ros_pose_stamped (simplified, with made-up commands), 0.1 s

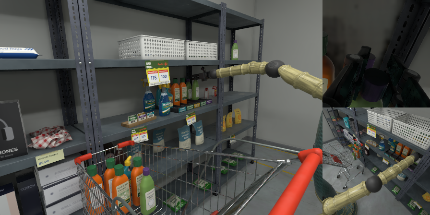R 1228 -414 622, 99 -3 -13, -3 -100 0, 28. Base. Camera 44 966 709, 76 -61 -21, -63 -77 -4
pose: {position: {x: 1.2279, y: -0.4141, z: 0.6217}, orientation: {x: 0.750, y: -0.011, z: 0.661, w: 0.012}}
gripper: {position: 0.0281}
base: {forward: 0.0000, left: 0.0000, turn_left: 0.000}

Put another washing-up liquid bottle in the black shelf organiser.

pose: {position: {x: 1.2291, y: -0.4127, z: 0.6179}, orientation: {x: 0.753, y: -0.013, z: 0.658, w: 0.012}}
gripper: {position: 0.0000}
base: {forward: 0.0001, left: 0.0000, turn_left: 0.000}
